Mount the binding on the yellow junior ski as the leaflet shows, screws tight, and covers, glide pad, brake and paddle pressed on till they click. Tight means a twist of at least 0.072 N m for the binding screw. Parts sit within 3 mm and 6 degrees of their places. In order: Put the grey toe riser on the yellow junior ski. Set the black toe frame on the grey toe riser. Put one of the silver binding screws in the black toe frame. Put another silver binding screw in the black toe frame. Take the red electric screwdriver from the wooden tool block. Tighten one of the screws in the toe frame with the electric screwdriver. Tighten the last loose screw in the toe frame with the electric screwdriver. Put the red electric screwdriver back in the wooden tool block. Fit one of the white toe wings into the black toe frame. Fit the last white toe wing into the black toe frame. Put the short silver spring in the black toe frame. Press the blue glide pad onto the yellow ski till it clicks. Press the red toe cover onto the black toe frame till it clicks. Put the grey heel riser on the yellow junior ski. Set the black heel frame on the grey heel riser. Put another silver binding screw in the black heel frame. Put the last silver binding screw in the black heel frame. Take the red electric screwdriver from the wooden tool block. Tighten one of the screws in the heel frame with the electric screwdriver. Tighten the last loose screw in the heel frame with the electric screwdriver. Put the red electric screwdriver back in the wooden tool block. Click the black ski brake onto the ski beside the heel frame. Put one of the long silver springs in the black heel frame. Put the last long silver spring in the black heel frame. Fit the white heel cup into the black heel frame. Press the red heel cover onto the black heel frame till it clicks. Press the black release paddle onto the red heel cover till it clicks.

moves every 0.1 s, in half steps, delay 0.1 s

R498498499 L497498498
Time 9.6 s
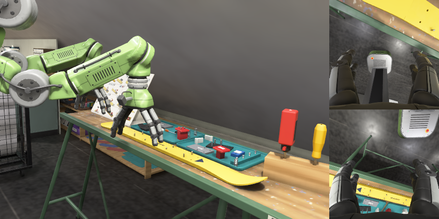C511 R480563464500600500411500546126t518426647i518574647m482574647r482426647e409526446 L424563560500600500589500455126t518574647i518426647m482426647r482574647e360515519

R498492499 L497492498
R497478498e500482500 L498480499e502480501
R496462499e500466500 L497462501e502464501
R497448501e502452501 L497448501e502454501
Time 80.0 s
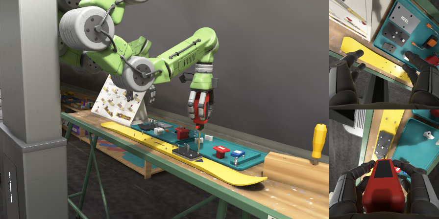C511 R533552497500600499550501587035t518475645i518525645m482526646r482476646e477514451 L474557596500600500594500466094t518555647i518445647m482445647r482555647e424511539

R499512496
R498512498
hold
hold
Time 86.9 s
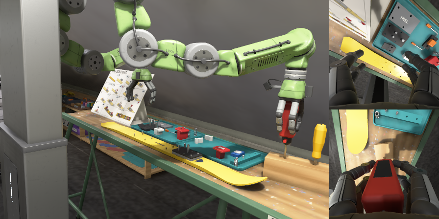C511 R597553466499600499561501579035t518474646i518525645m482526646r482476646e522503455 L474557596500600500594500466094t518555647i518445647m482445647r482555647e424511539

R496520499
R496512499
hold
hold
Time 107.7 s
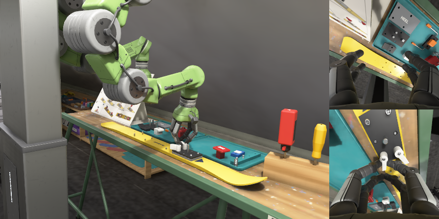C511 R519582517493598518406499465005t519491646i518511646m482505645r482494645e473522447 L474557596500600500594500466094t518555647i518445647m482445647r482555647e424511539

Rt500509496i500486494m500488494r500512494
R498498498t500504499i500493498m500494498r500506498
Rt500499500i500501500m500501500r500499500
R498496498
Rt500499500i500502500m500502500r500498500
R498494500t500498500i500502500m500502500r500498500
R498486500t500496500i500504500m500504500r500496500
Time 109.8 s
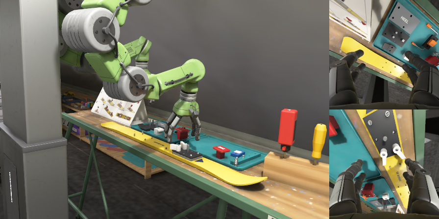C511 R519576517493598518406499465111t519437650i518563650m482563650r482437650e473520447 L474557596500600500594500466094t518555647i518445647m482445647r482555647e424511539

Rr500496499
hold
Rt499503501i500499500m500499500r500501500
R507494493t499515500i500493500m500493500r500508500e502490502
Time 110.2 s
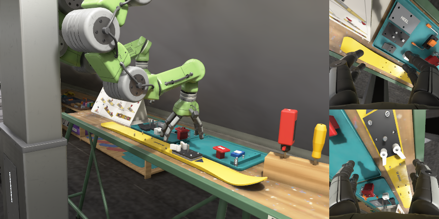C511 R519576517493598518406499465126t519425646i518574647m482574646r482426647e473520447 L474557596500600500594500466094t518555647i518445647m482445647r482555647e424511539

R521484484498498498500t500513500i500488500m500488500r500512500
R545482468494494497500t500510500i500489500m500488500r500511500
R566486453491490496500t500506500i500489500m500489500r500511500
R586490441489486496500t500505500i500489500m500489500r500511500
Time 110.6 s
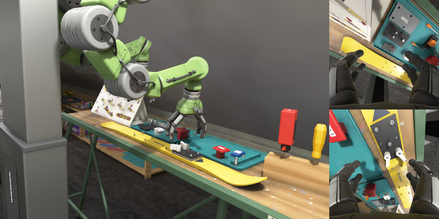C511 R524574513493598517407500464108t518439647i518563647m482562647r482437647e474518448 L474557596500600500594500466094t518555647i518445647m482445647r482555647e424510539

R600496431487484493500t500505500i500489500m500489500r500511500
R605498426487484492500t500505500i500489500m500489500r500511500
R601500427485484491500t500507500i500489497m500488496r500511497
R587500439487486493500t500508500i500489493m500488492r500511493
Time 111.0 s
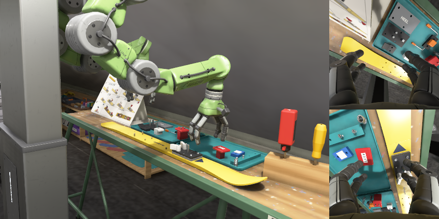C511 R544573500495600508411500454089t518445647i518550647m482550647r482450647e482516453 L474557596500600500594500466094t518555647i518445647m482445647r482555647e424510539

R568502450491488494500t500508499i500488487m500488486r500512487
R547506464493492495500t500508496i500488486m500489487r500512486
R531508475495494495500t500509493i500489491m500489492r500511491
R519506487t500509490i500489496m500489497r500510496
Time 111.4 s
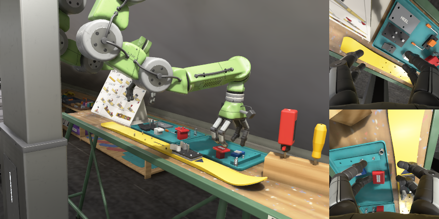C511 R559574489498600502416499447063t518455646i518534635m482533634r482466635e490514455 L474557596500600500594500466094t518555647i518445647m482445647r482555647e424510539

Rt500512487i500490499m500494499r500510499
Rt500511490i500494499m500494499r500506499
Rt500508495i500495500m500495500r500506500
R498498498t500506499i500497500r500503500
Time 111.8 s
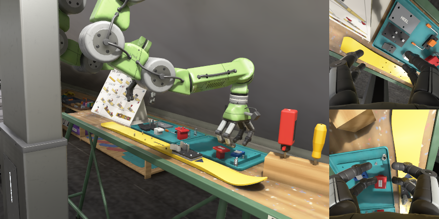C511 R562575487499600500416500445037t518470632i518522631m482524631r482477631e492514456 L474557596500600500594500466094t518555647i518445647m482445647r482555647e424510539

Rt500505500
Rt500505500m500499500
Rt500503499i500498499m500498499r500502499
Rt500504499i500495498m500495498r500505498
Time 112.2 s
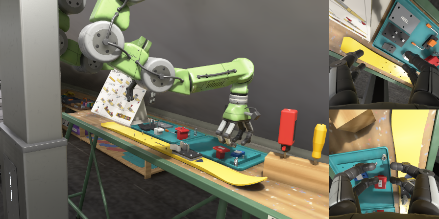C511 R562575487500600500416500445027t518477631i518520631m482520631r482480631e492514456 L474557596500600500594500466094t518555647i518445647m482445647r482555647e424510539

R498506500t500503500i500500499m500500499r500500499
R496520501i500501501m500501501r500499501
R495534503
R496544501m500501501r500499501
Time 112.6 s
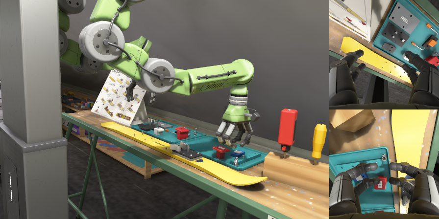C511 R562577487499600500416500445022t518480630i518518630m482518630r482482630e492515456 L474557596500600500594500466094t518555647i518445647m482445647r482555647e424510539

R498548500i500501500
R498540500
R498528498
R498514498500500498500
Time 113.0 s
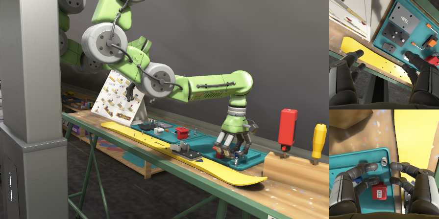C511 R562586488499600500416499445023t518480631i518519631m482519631r482481631e492518456 L474557596500600500594500466094t518555647i518445647m482445647r482555647e424510539

hold
hold
hold
R498498500
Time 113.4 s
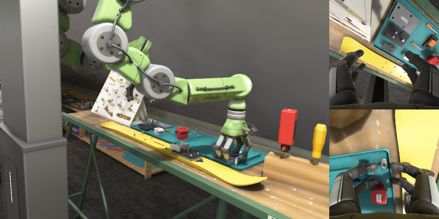C511 R562588488500600500416500445023t518480631i518520631m482519631r482481631e492519456 L474557596500600500594500466094t518555647i518445647m482445647r482555647e424510539

hold
R498498502
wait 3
Rt500505500i500495500m500495500r500505500
hold
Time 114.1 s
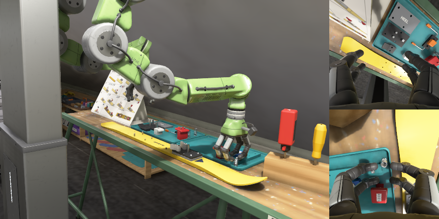C511 R561588488500600500416500445023t518481631i518520631m482519631r482481631e491519456 L474557596500600500594500466094t518555647i518445647m482445647r482555647e424510539

Rt500505500i500495500m500495500r500505500
Rt500503500i500495500m500495500r500505500
Rt500503500i500495500m500495500r500505500
Rt500503500i500495500m500495500r500505500
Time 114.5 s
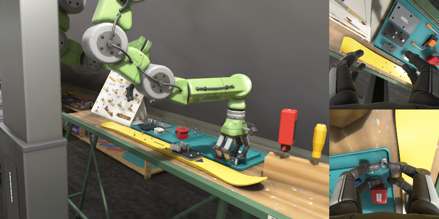C511 R561588488500600500416500445011t518486631i518513631m482513631r482487631e491519456 L474557596500600500594500466094t518555647i518445647m482445647r482555647e424510539

Rt500498500i500500499m500495500r500505500
Rm500495500r500505500
R498500498t500501499i500498499m500499499r500501499
Rt500504499i500495499m500498498r500502498
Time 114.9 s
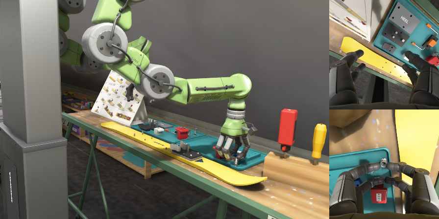C511 R561588488500600500416500445011t518485631i518513630m482507631r482493631e491519456 L474557596500600500594500466094t518555647i518445647m482445647r482555647e424510539

R498496498i500495499m500498498r500502498
R498492500
R498486500
R498482500i500496498m500498499r500502499
